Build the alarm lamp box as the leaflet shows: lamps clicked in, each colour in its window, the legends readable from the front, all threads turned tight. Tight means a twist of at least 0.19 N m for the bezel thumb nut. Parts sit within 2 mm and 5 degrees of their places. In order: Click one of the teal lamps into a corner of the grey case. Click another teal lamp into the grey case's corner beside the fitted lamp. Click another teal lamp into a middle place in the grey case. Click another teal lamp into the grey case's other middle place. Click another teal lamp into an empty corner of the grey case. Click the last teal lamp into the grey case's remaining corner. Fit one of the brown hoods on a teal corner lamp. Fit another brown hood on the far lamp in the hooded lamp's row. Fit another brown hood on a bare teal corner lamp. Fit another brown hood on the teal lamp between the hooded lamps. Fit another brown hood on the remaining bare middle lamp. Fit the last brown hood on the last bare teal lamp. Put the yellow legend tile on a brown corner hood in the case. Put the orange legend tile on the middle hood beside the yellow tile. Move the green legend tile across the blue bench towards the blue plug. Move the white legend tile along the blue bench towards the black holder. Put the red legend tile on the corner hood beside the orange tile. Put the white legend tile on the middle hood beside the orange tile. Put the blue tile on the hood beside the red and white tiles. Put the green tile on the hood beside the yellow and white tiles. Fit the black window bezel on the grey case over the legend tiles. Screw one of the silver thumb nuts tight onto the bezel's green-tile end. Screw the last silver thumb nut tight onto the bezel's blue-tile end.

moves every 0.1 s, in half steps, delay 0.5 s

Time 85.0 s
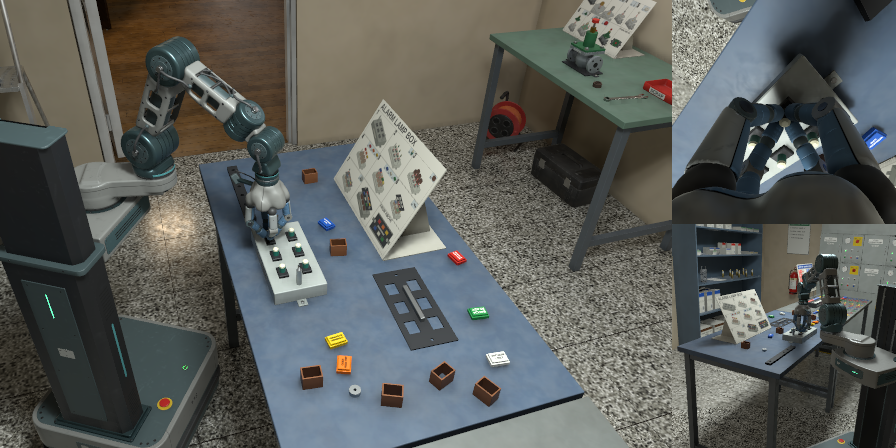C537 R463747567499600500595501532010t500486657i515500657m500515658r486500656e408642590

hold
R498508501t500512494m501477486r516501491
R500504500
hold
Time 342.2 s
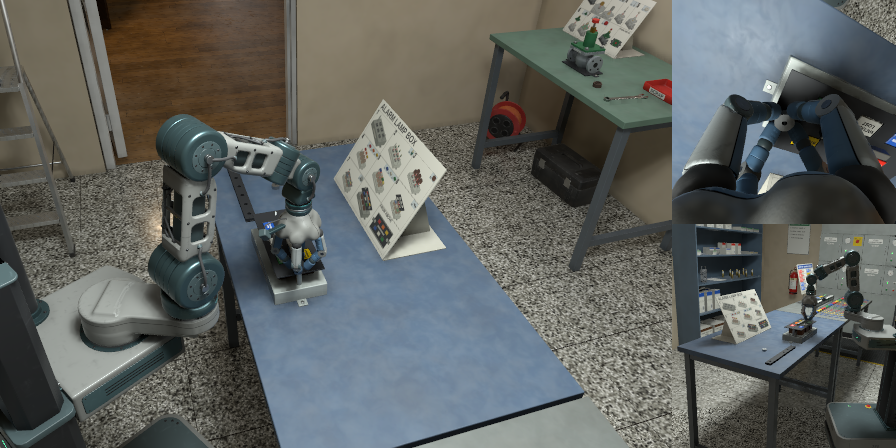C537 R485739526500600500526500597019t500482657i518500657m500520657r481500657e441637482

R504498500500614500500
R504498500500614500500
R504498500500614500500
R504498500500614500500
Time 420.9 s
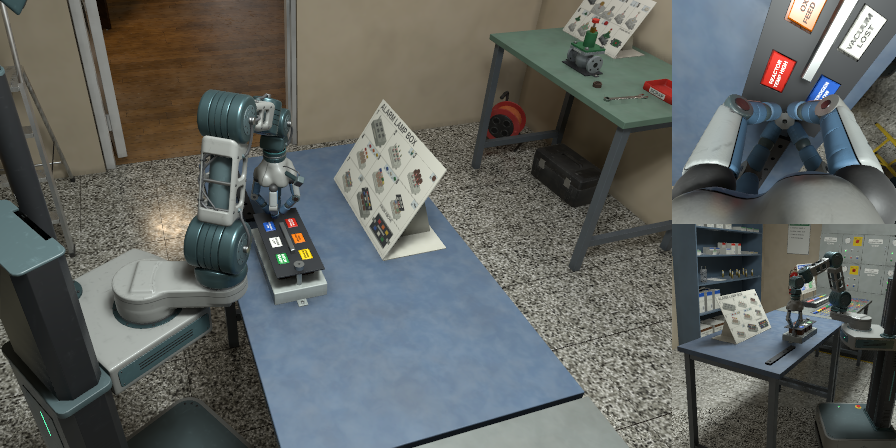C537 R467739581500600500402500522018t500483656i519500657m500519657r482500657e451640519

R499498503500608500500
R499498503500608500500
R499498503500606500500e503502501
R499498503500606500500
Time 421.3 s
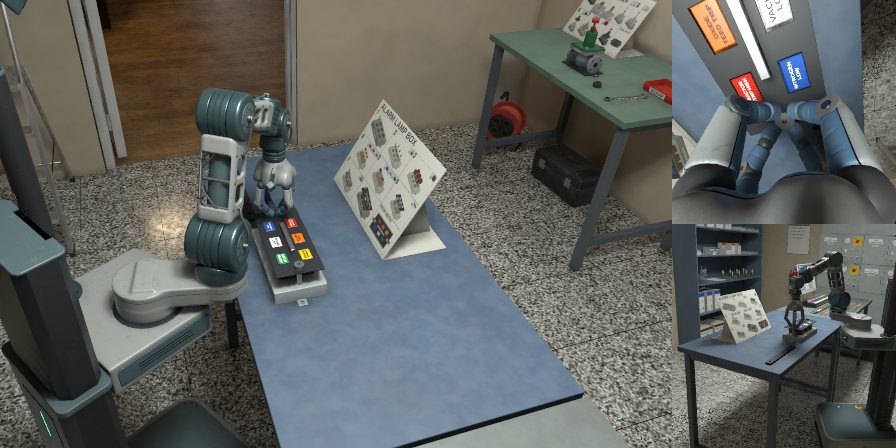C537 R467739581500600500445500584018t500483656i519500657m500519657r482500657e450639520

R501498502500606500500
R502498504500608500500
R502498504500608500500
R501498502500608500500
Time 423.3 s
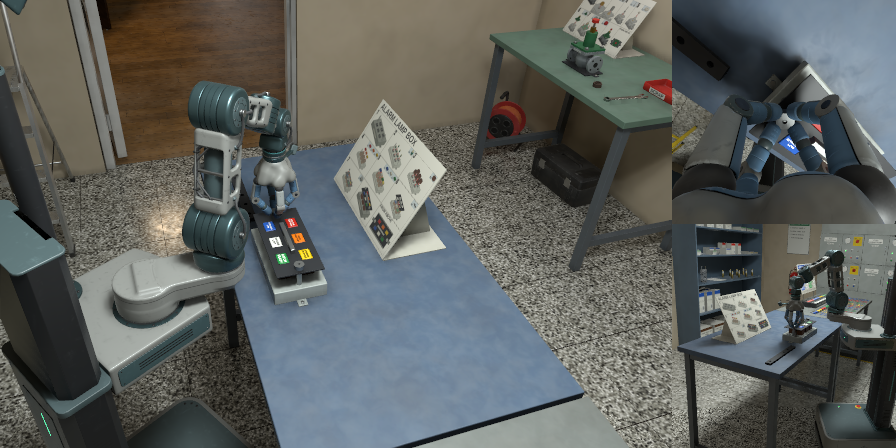C537 R466739581500600500532500405018t500483656i518500656m500520657r481500657e446637522

Ri473502483m499470482r532502479
Ri473502483r532502479
R499500498498504501500i473502483m499469481r532502479
Ri473503483m499469481r532502479
Ri473503483m499469481r532503479
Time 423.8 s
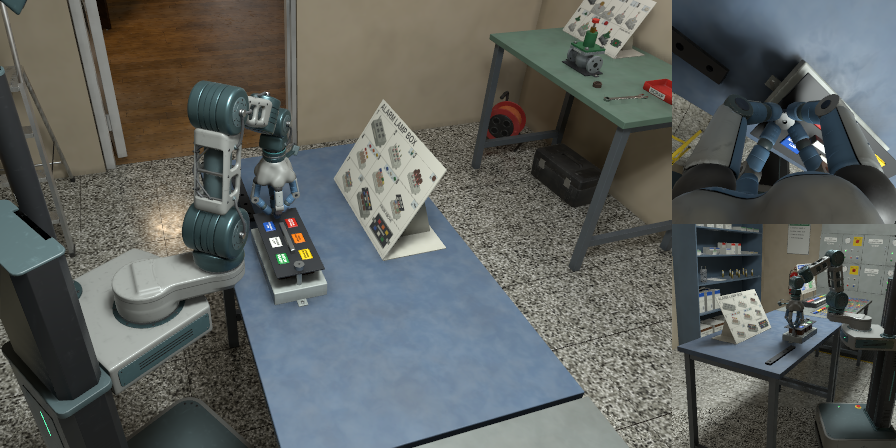C537 R467739581500600500520500402018t500483656i518500656m500520657r481500657e446637522

R498500496500506500500t500516492i473503483m499469481r532503479
R498500496500522500500i473503483m499469481r532503479
R498500496500536500500i473503483m499469481r532503479
R498500496500528500500i473503483m499469481r532503479
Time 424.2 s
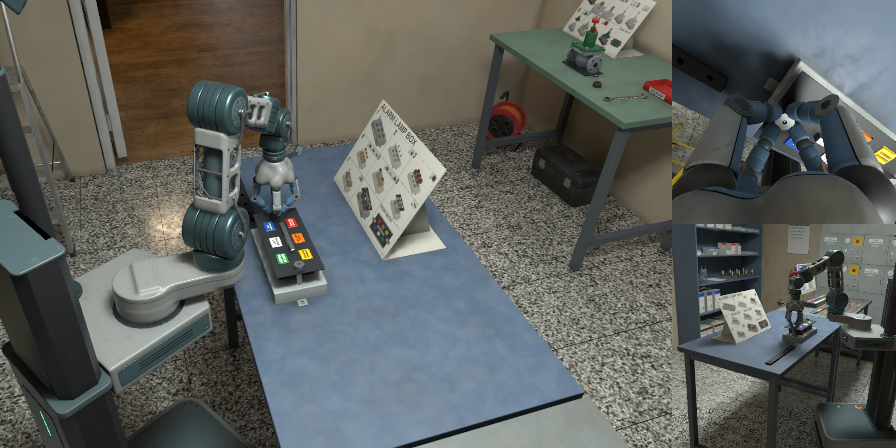C537 R467739581500600500514500401019t500483656i517500656m500521658r481500657e446637523

Ri473503483m499468480r532503479
R499500498500504500500i473503483m499469480r532503479
Ri473503483m499469480r532503479
Ri473503483m499469480r532503479
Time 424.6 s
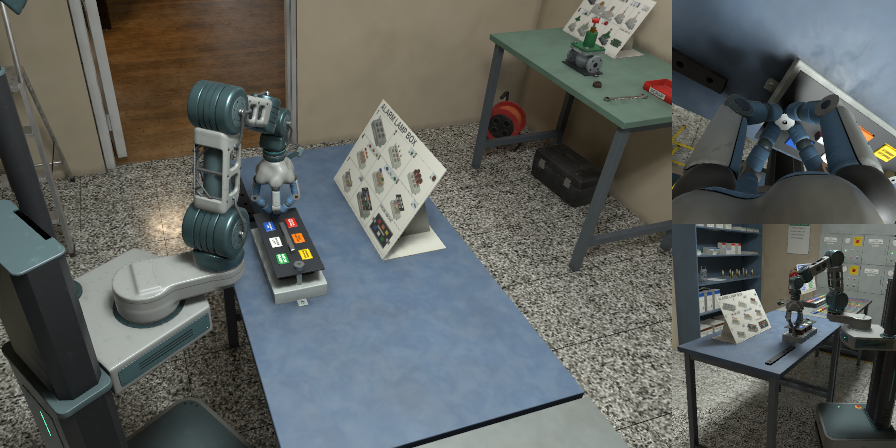C537 R467739581500600500505500400018t500484656i518500656m500521658r481500657e446637523

Rt500508496i486502493m499483492r517502491
R500498500t500501500i499500500m500501500r499500500
Rt500498500i502500500m500502500r498500500
Rt500496500i504500500m500504500r496500500
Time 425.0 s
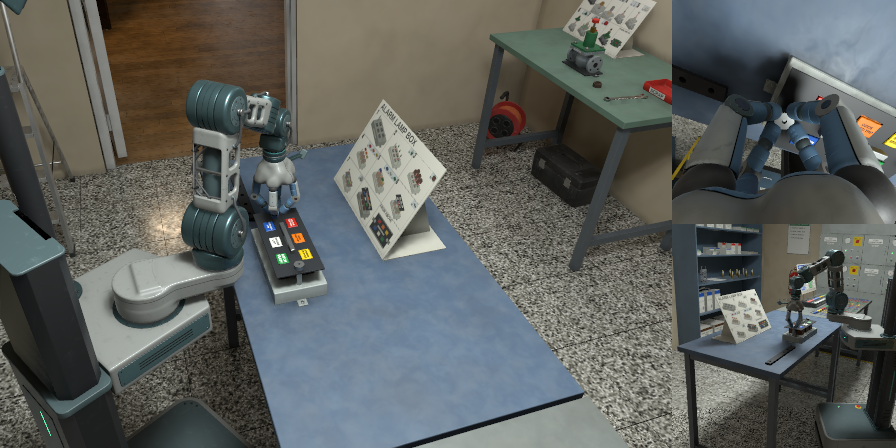C537 R467739581500600500496500400018t500483656i518500657m500520657r481500657e445637523

Rt500496499i504500499m500503499r496500499
Rr497500500
R500502500t500497500i502500500m500502500
Rt500498501i502500500
R500500500t500498501i502500501r499500500
R500498500500494500500
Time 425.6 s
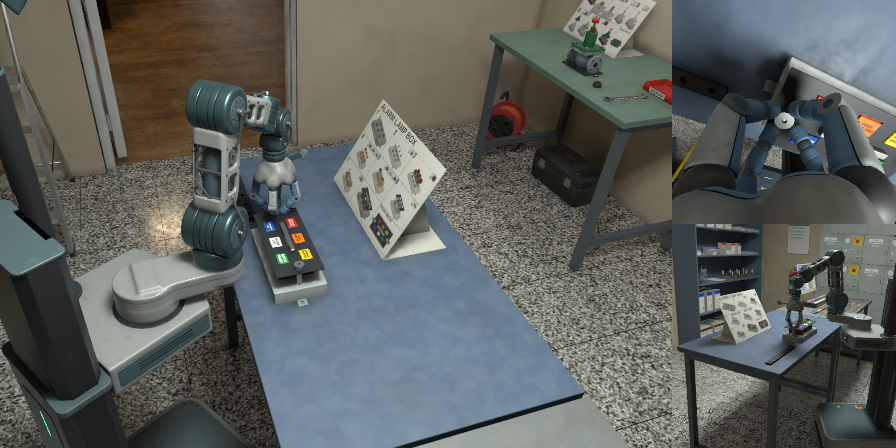C537 R467739581500600500496500400026t500479657i522500657m500523657r477500657e445637523

R500498500500458500500r499500500
R500500500500420500500t500499500
R500500500500400500500
R500500500500396500500
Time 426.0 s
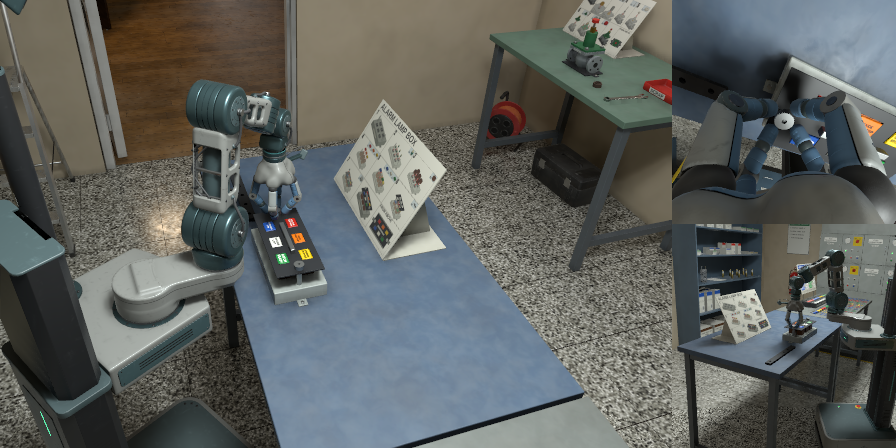C537 R467739581500600500496500400030t500476657i524500657m500525657r475500657e445637523

R500500500500396500500
R500500500500396500500
R500500500501396502500
R500500500501396502500
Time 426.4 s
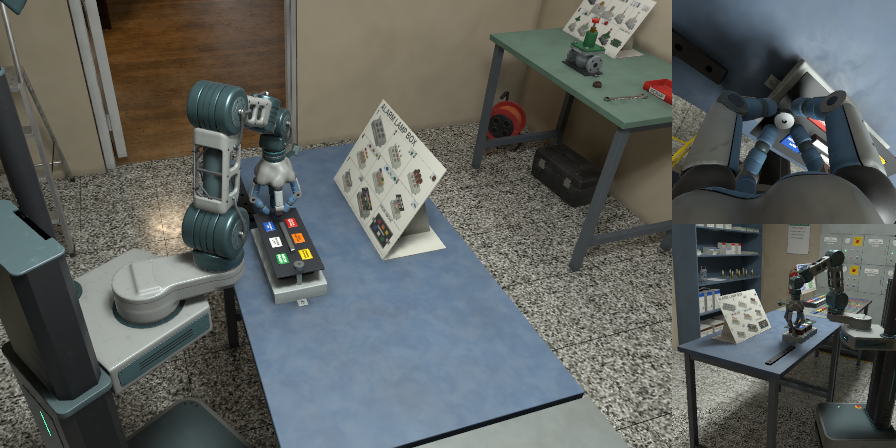C537 R467739581500600500543500410031t500475657i525500657m500525657r475500657e446637522

R500500500500396500500e510506493
R500500500500404500500
R501500497500440500500
R500500500500478500500
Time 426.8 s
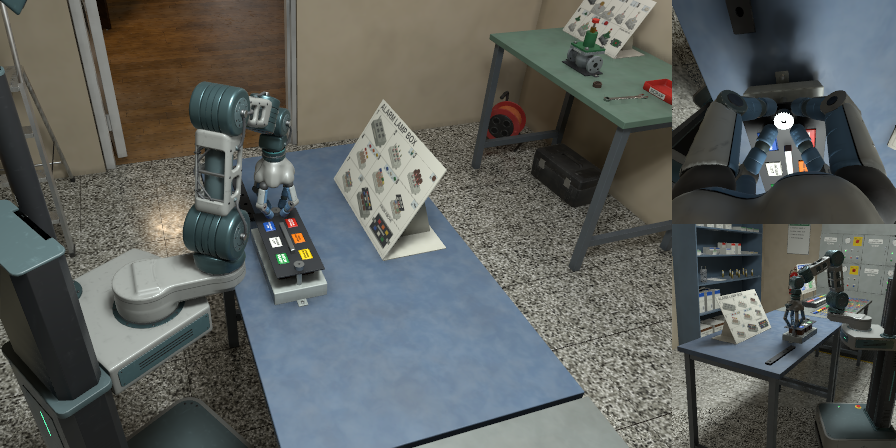C537 R466739581500600500593500464032t500475657i525500657m500525657r475500657e447638522

hold
hold
hold
hold
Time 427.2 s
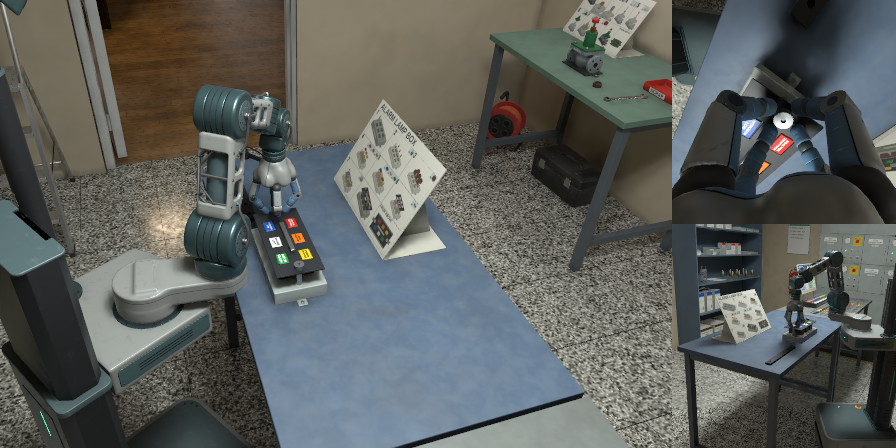C537 R467739581500600500596500527032t500475657i525500657m500525657r475500657e449638521

hold
R500502500
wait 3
R500500500500502500500t500509500i495500500m500495500r509500500
R500500500500504500500
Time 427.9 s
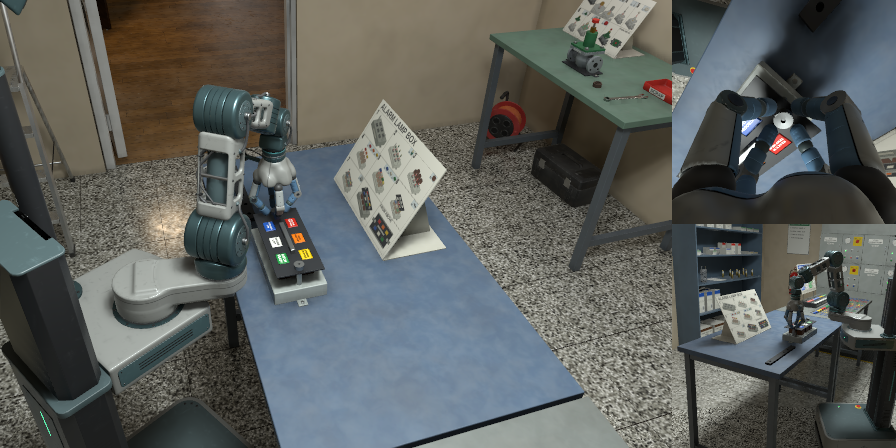C537 R466739581500600500596500528032t500475657i525500657m500525657r475500657e449639521

R500500500500506500500t500504500i495500500r504500500
R500500500500514500500t500498500i495500500m500495500r499500500
R501500502500546500500i495500500m500500499
R500500500500580500500t500510496i490500495m500489495r514500494
R499500498500598500500t500517492i480500488m500479488r525500487
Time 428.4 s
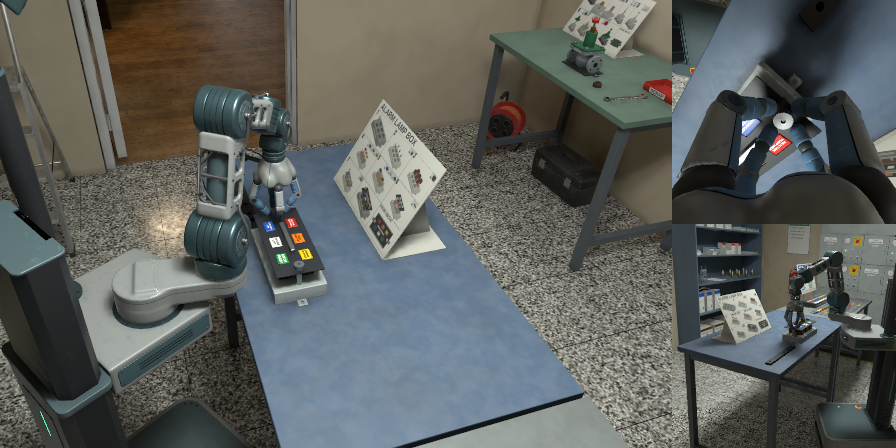C537 R466739581500600500596500527026t500479657i524500658m500523657r478500657e449639521

R499500498500602500500t500522488i471500480m500470481r533500480
R500498500500604500500t500520489
R500500500500604500500m500470481
R500498500499604498500t500516492i475500485m500473484r528500484
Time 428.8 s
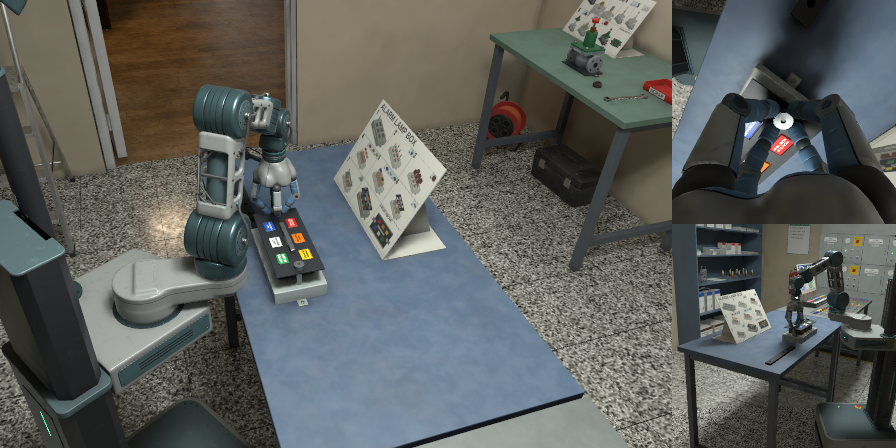C537 R467739581500600500600500504024t500478658i519500658m500521657r477500658e448638521

R502498499499598498500t500517491i474500484m500472483r530500482e498498501
R500500496500564500500t500517491i473501483m500469481r532501480
Ri472501482m500468480r531501480
R502500499500506500500i473501483r531501481
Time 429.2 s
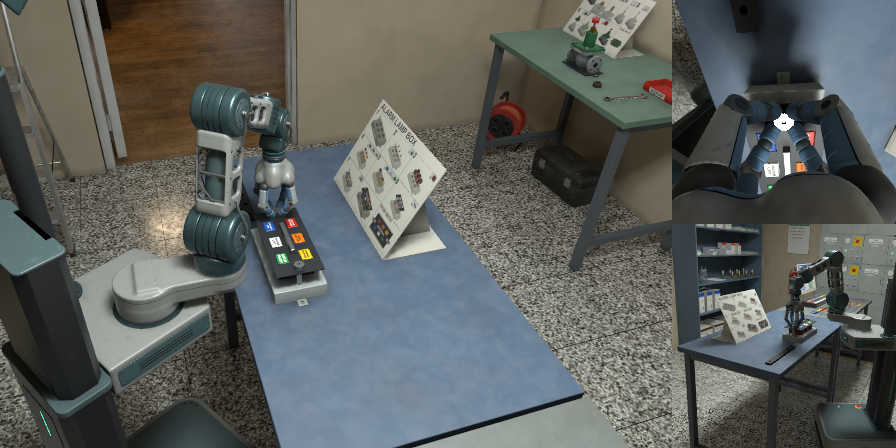C537 R466739581500600500576500436018t500483656i518500656m500520657r481500657e447638522

hold
Ri473501483r531501481
Ri472502482m501469480r531502480
R499500498500506500500i472502482m501469480r531502480
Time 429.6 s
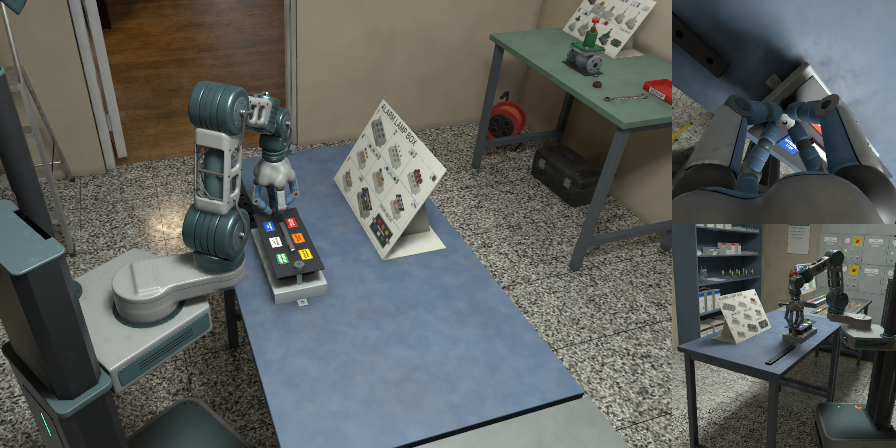C537 R466739581500600500532500405018t500483656i518500657m500520657r481500657e447637522

R499500498500524500500i473502483m501469480r531502481
R500500500500538500500i473502483m501469480r531502480
R499500498500530500500i473502483m501469480r531502480
R499500498i472502482m501469480r531502480
Ri472503482m501468480r531503480
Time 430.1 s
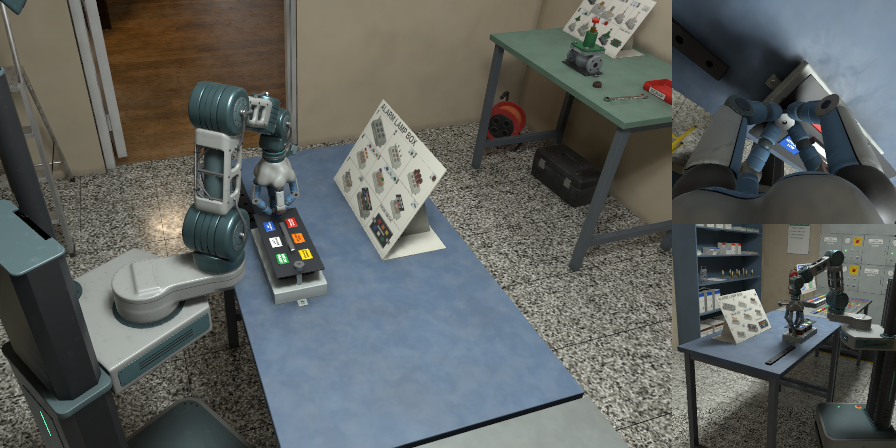C537 R466739581500600500532500405018t500483656i518500656m500520657r481500657e446637522

Ri473503482m501468480r531503480
Ri473503483m502468480r531503480
R498500496498514501500i473503483m502468480r531503480
R498500496498532501500i473504483m502468480r531504480
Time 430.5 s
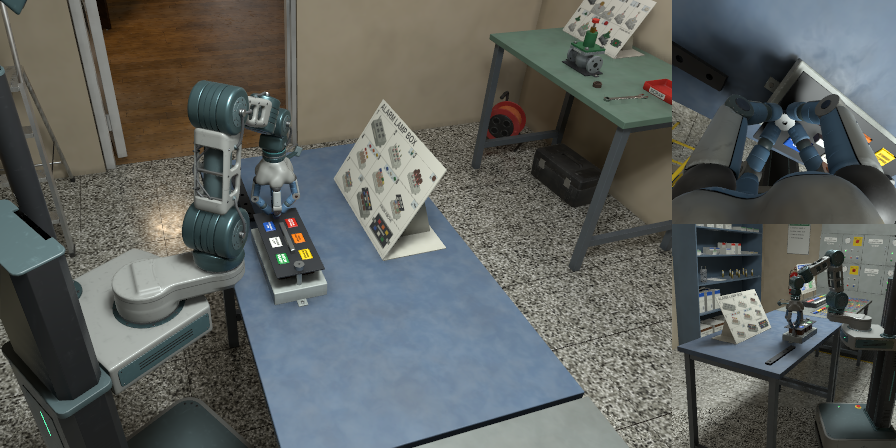C537 R467739581500600500515500401019t500484656i518500656m500521657r481500657e446637522

R498500496500534500500t500516491i474504484m502468480r531504480
R498500496500520500500i474504484m502468479r531504480
Ri473504483m502466477r531504480
Ri472504482m502466477r531504480
Ri472504482m502468479r530504481
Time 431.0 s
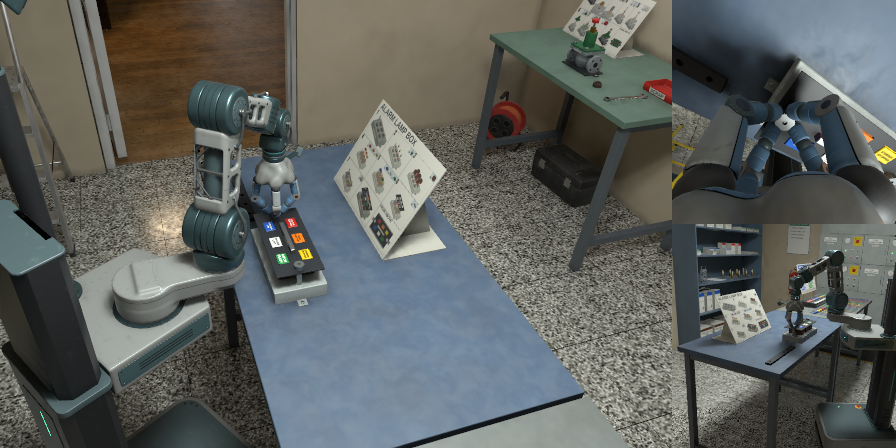C537 R467739581500600500508500400018t500484656i517500656m500521657r481500657e446637523

Rt500512494i478503488m502475486r524503487
R499498498t500504498i492501496m501491496r508501496
R499496498t500499500i501500500m500501500r499500500
R500498500t500497500i503500500m500503500r497500500
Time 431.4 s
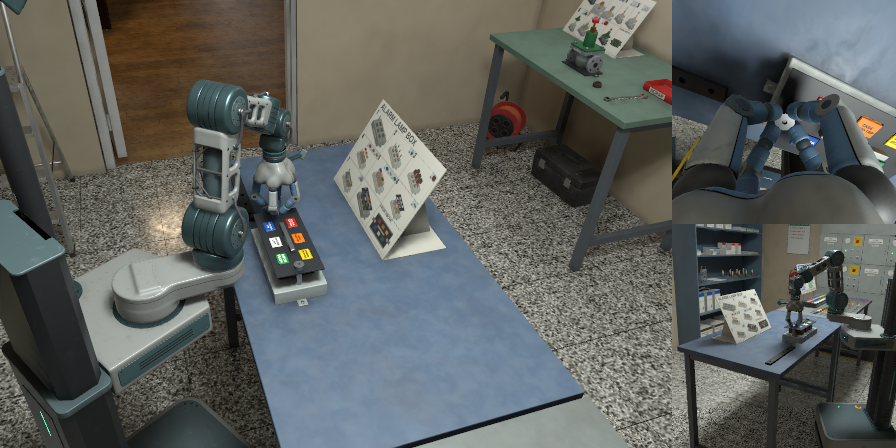C537 R467739581500600500496500400018t500483656i518500656m500520657r481500657e446637523

R500500500t500496500i504500500m500505500r496500500
hold
Rm500501500
Rt500498500i502500500r498500500
Rt500498500i502500500m500500501
Rt500498501
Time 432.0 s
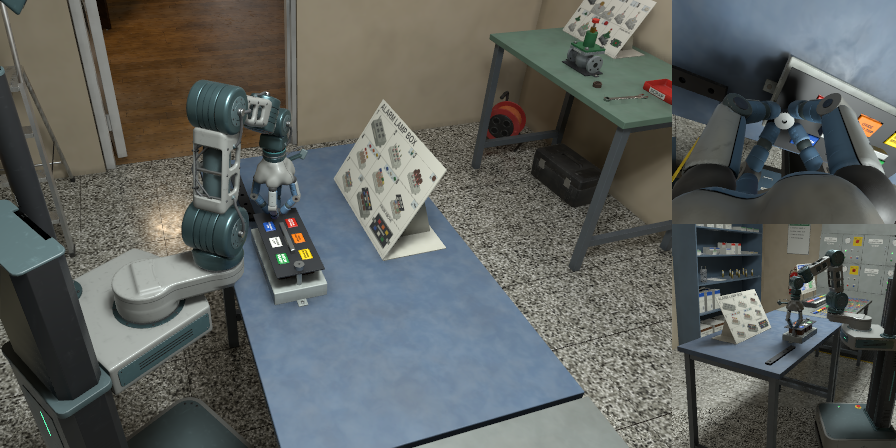C537 R467739581500600500496500400025t500479657i521500657m500523657r478500658e446637523

R500490500t500487501i512500501m500512501r488500500
R499470498t500479501i520500501m500520500r480500500
R497442495t500482500i518500500
R498416487
R498402481
R497400475
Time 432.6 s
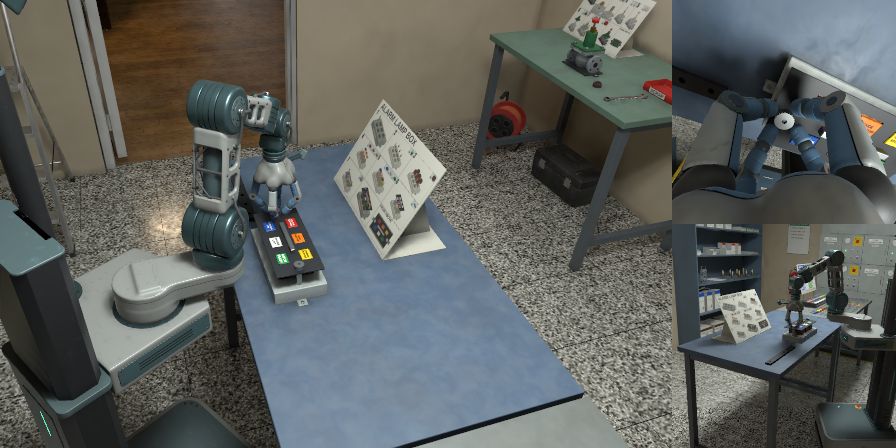C537 R467739581500600499496499400031t500476657i525500657m500525658r475500658e445637522

R494406465
R493414453e488502444
R492436446
R493466450
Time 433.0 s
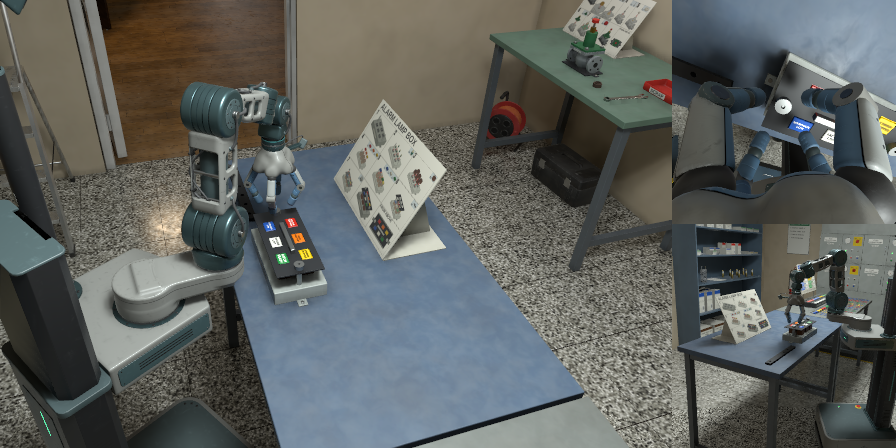C537 R466725579500600500496500400069t500456658i543500657m500544658r456500658e442636514

R494488465
R497498484
hold
hold
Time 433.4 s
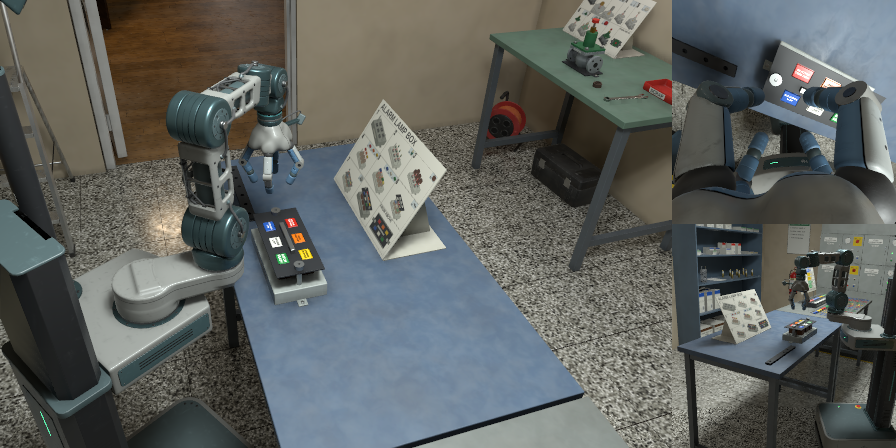C537 R465706571500600501496501400070t500456657i544500657m500545658r455500658e439636502

R500500500
hold
hold
hold
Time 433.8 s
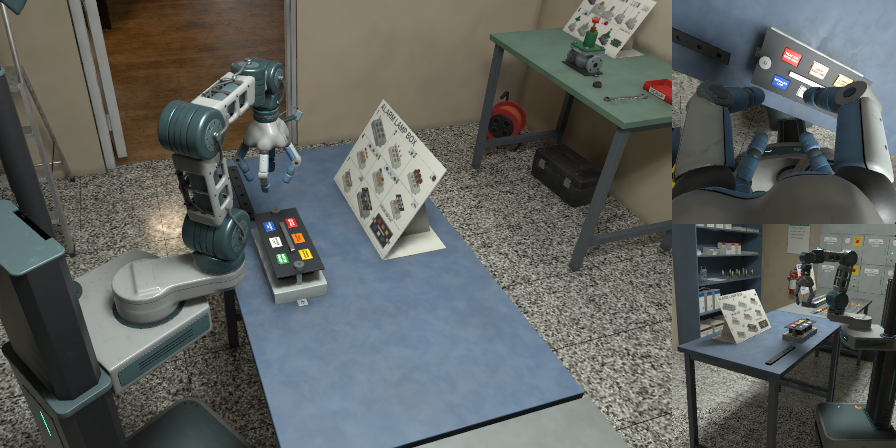C537 R464703565500600500496500400070t500456657i544500657m500545658r455500658e438637498

hold
hold
hold
hold
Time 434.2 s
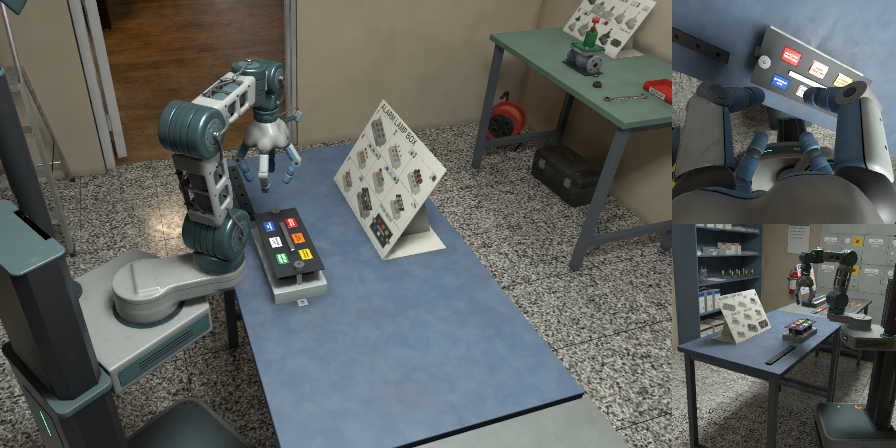C537 R464703565500600500496500400070t500456657i544500657m500545658r455500658e438637498

hold
hold
hold
hold
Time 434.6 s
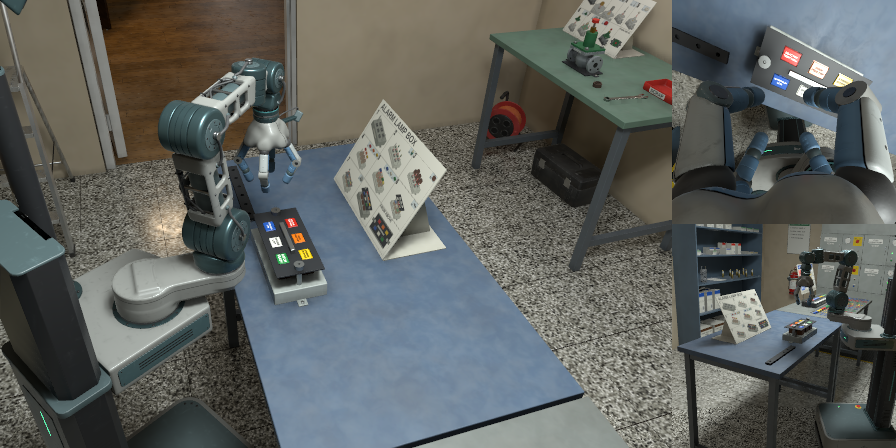C537 R464703565500600500496500400070t500456657i544500657m500545658r455500658e438637498

hold
hold
hold
hold
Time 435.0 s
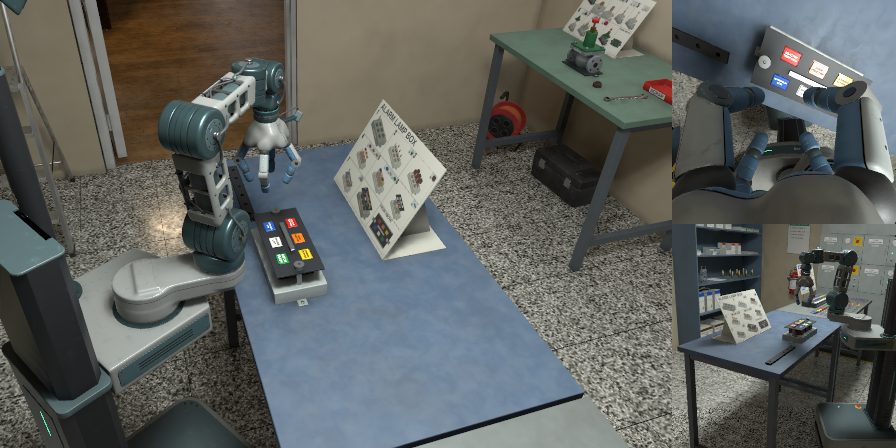C537 R464703565500600500496500400070t500456657i544500657m500545658r455500658e438637498

done
